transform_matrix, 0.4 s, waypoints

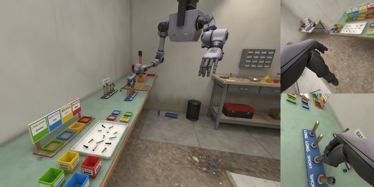R 396 -349 92, -1 1 -100, 98 -19 -1, 12, tips 15 33 124, 22 60 125, 5 61 125, -12 43 56, -28 40 51. L 592 425 353, 0 0 -100, -100 0 0, 96, tips 15 12 123, 26 -105 124, 5 -106 125, -16 -106 122, -40 -102 103. Base. Camera 1387 642 464, -72 -63 -31, -66 75 2
right matrix: 0.195 0.981 -0.011 0.396 0.981 -0.195 0.012 -0.349 0.010 -0.013 -1.000 0.092; gripper: 0.012; thumb: 0.015 0.033 0.124; index: 0.022 0.060 0.125; middle: 0.005 0.061 0.125; ring: -0.012 0.043 0.056; little: -0.028 0.040 0.051
left matrix: 0.000 -1.000 0.000 0.592 -1.000 0.000 0.000 0.425 0.000 0.000 -1.000 0.353; gripper: 0.096; thumb: 0.015 0.012 0.123; index: 0.026 -0.105 0.124; middle: 0.005 -0.106 0.125; ring: -0.016 -0.106 0.122; little: -0.040 -0.102 0.103
base: 0.000 0.000 0.000

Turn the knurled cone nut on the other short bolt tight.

right matrix: 0.877 0.480 -0.008 0.396 0.480 -0.877 0.002 -0.346 -0.007 -0.006 -1.000 0.091; gripper: 0.000; thumb: 0.017 0.040 0.123; index: 0.022 0.056 0.124; middle: 0.005 0.058 0.124; little: -0.028 0.040 0.052
